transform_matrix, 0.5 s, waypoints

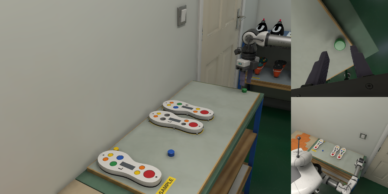R 709 -214 74, -1 1 -100, 3 -100 -1, 40. Base. Camera -97 833 623, 78 -45 -44, -53 -85 -5
matrix: 1.000 0.029 -0.005 0.709 0.029 -1.000 0.007 -0.214 -0.005 -0.007 -1.000 0.074; gripper: 0.040
base: 0.000 0.000 0.000

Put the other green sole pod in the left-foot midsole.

matrix: 0.999 0.041 -0.007 0.710 0.041 -0.999 -0.002 -0.214 -0.007 0.002 -1.000 0.038
